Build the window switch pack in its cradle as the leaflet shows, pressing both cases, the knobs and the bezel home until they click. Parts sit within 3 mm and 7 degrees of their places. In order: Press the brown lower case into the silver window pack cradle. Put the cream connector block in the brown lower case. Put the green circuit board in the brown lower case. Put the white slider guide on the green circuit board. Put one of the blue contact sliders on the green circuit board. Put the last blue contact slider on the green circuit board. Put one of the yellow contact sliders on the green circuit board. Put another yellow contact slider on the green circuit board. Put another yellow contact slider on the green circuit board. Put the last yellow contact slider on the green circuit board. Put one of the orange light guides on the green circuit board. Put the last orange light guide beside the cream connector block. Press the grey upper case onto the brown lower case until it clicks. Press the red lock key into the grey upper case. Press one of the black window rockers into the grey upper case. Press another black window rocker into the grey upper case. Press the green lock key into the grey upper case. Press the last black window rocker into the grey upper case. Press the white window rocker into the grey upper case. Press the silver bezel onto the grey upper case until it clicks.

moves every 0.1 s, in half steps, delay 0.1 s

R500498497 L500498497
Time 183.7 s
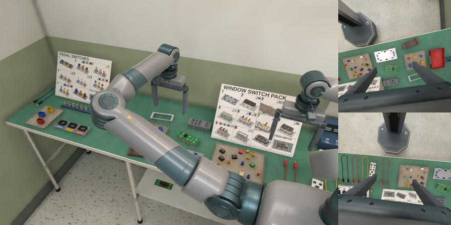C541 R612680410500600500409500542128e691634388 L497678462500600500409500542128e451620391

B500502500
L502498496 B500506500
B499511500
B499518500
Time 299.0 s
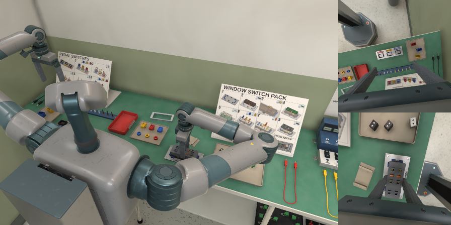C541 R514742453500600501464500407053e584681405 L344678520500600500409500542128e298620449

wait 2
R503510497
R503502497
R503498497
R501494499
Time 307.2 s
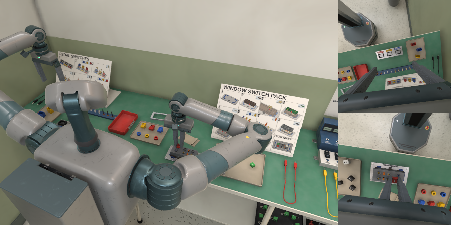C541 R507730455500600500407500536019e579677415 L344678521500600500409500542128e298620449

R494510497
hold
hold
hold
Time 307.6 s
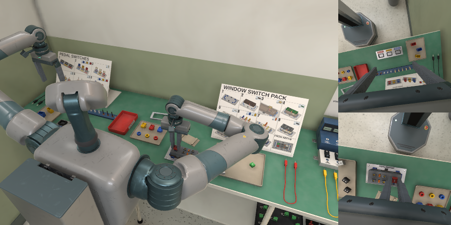C541 R503733454500600501407500536019e578679416 L344678521500600500409500542128e298620449

R500502497
R500508497
R500512497
R500514497
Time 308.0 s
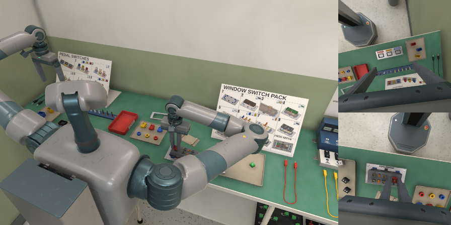C541 R503733454500600501407500536019e578679416 L344678521500600500409500542128e298620449

R500514497
R500514497
R502512496500502500500
R500516497
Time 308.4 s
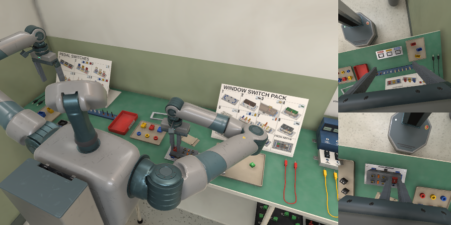C541 R503736454500600501407500536019e577681416 L344678521500600500409500542128e298620449

R500512497
R500514497
hold
hold
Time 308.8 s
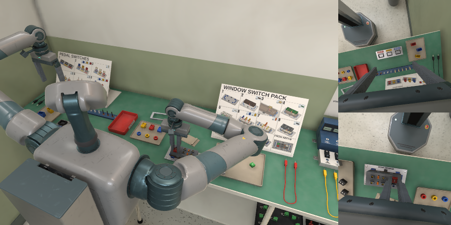C541 R503737454500600500407500536019e577682415 L344678520500600500409500542128e298620449

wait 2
R500508497
R500502497
R500498497
R500496497
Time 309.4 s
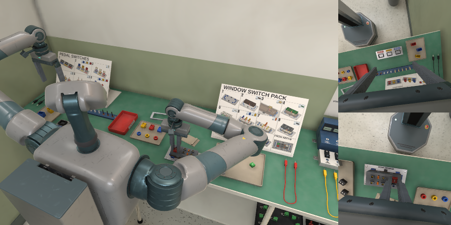C541 R503737454500600500407500536019e577682415 L344679521500600500409500542128e298620449

R500494497
hold
hold
R500498497
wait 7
R500498497500500500510
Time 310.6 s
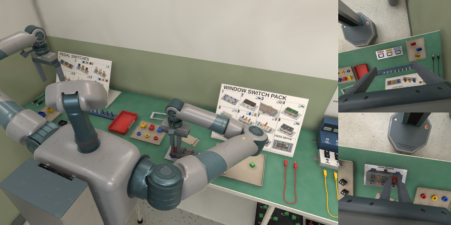C541 R503737454500600500407500536019e577682415 L344678521500600500409500542128e298620449

R500498497500500500505
hold
R501492499
R501482499
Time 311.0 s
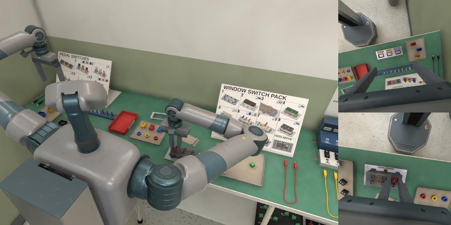C541 R503737454500600500407500536024e577682416 L344678521500600500409500542128e298620449

R501474499
R500472497
R516480497
R538488495500498500500
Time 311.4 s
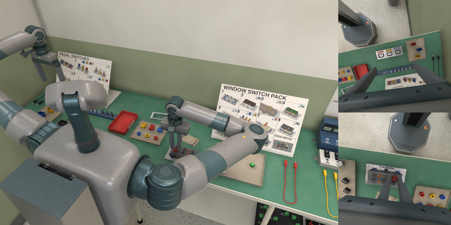C541 R503734454500600500407500536024e577680416 L344678521500600500409500542128e298620449

R575496494500494500500
R609498493500490500510
R638500491500486500500
R652502489500480500500
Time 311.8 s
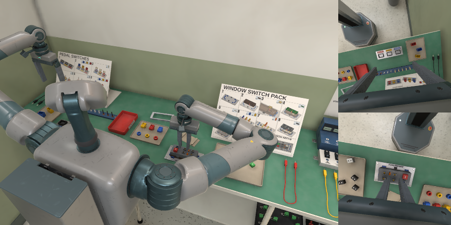C541 R516732454500600500405500533034e584678408 L344678521500600500409500542128e298620449

R658502489500478500500
R658500489500476500500
R659500491501476499500
R659502491501474499500
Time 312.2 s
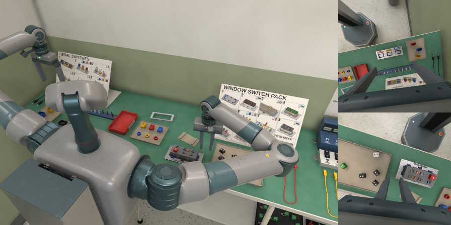C541 R543733452499600500402499520034e594676387 L344678521500600500409500542128e298620449

R655506489500476497500e524482419
R645512490500480497500
R614520492500486497500
R575532494501492499500
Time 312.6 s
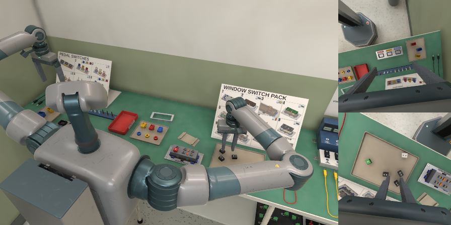C541 R567734451499600500400499508034e598673372 L344678520500600500409500542128e298621449

R540530496
R516518497501498499500
R504504499
hold
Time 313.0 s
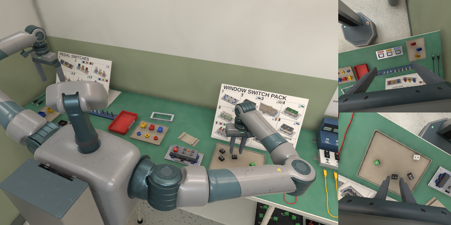C541 R577739450499600500400499504034e599675368 L344678521500600500409500542128e298620449

hold
R499514499500498500500
R500528497500496500500
R500540497
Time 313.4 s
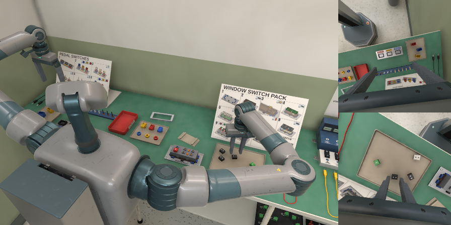C541 R577740450500600500400500503034e599675368 L344678521500600500409500542128e298620449

R500540497
R499532499
R500520497
hold
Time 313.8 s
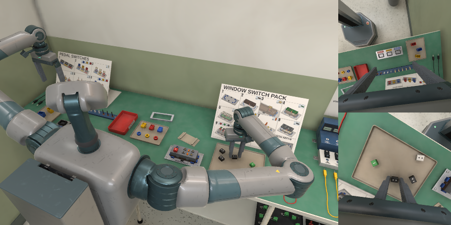C541 R577747450500600500400500502034e599678368 L344678521500600500409500542128e298620449

hold
hold
R499500499500500500481
hold
hold
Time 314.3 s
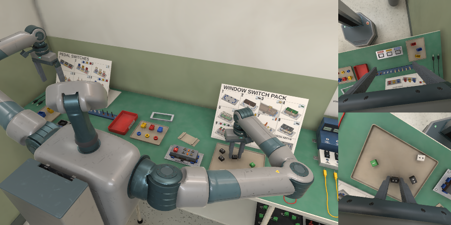C541 R577747450500600500400500502032e599678368 L344678521500600500409500542128e298620449

hold
R501490499
R501472499
R492444500500502500500
R474418502500504500500
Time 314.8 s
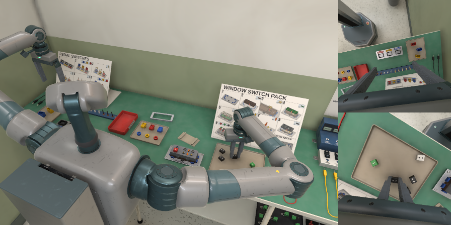C541 R577746450500600500400500502024e599678368 L344678521500600500409500542128e298620449

R446414503500510500500
R415430507500516500500e495474542
R388456507499520499500
R374474509500522500500
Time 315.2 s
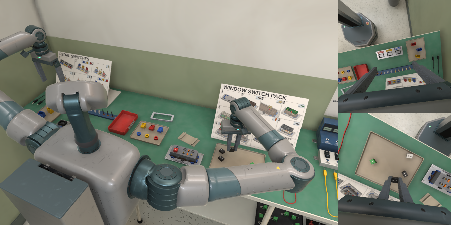C541 R569733451500600501400500507024e599673371 L344678520500600500409500542128e298620449

R368486509499522501500
R366494510500524503500
R366498510499524501500
R365500509500524500500
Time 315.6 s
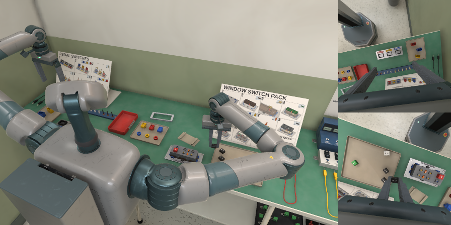C541 R550730453501600500402501519024e595673384 L344678521500600500409500542128e298620449

R368500509500520500500
R374502509501518501500
R396508508500514503500e457510577
R430518504
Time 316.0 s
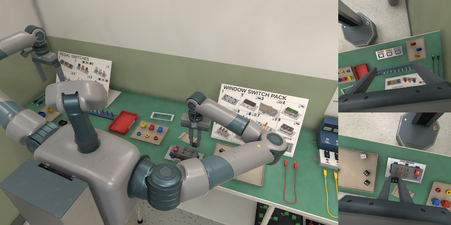C541 R524730456501600500406501533024e587676402 L344678521500600500409500542128e298620449

R465520500
hold
R497506497
hold
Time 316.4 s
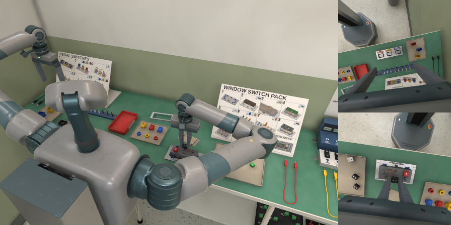C541 R514733456500600499407501536024e583678408 L344678521500600500409500542128e298620449

hold
hold
R501504499
R503508497
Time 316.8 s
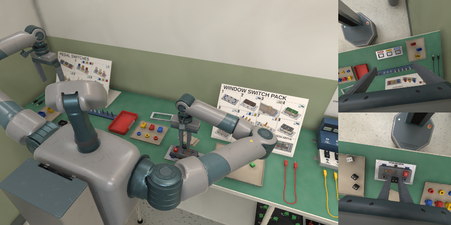C541 R514733456500600500407500536024e583678408 L344678521500600500409500542128e298620449

R502512496
R502514496
R500514497
R501514499
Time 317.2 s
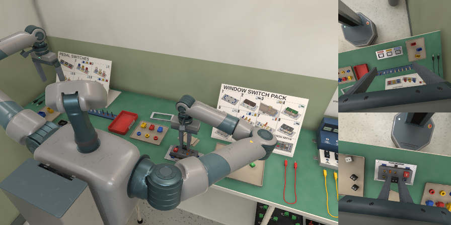C541 R514735456500600500407500536024e583679408 L344678521500600500409500542128e298620449

R501512499
R501512499503500500500
R501512499
R501516499
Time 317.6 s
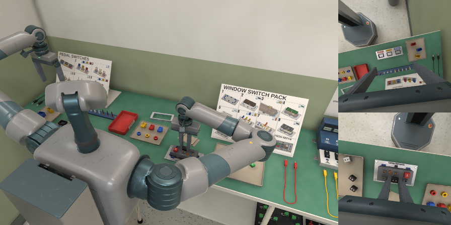C541 R514737456500600500407500536024e583680408 L344678520500600500409500542128e298620449

R501516499
R501514499500500500500
hold
hold
R501510499
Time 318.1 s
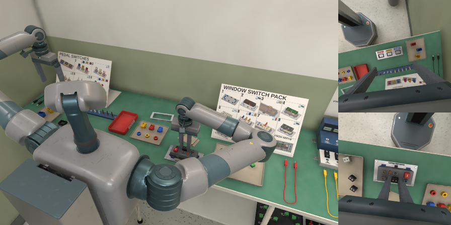C541 R514737456500600500407500536024e583680407 L344678520500600500409500542128e298620450

R501504499
R501500499
R501496499
hold
hold
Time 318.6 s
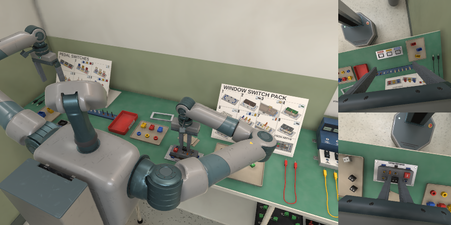C541 R514737456500600500407500536024e583680407 L344678521500600500409500542128e298620449

R501496499500500500510
R501496499500500500505
hold
R500498497
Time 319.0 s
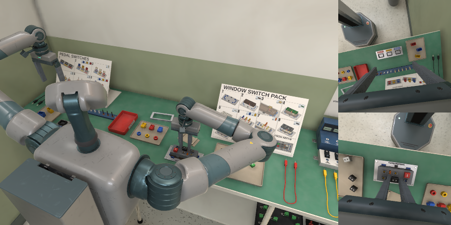C541 R515737456500600500407500536029e583680407 L344678521500600500409500542128e298620449

R500496497
R500490497
R500480497
R500476497
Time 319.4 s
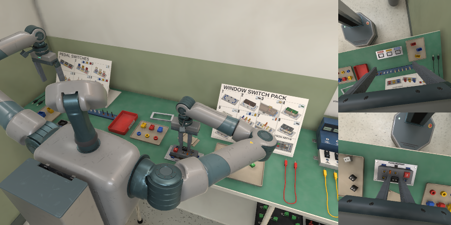C541 R514736456500600500407500536029e583680408 L344678521500600500409500542128e298620449

R504476499
R527484500500502500500
R555492501500506500500
R596498505500520500500
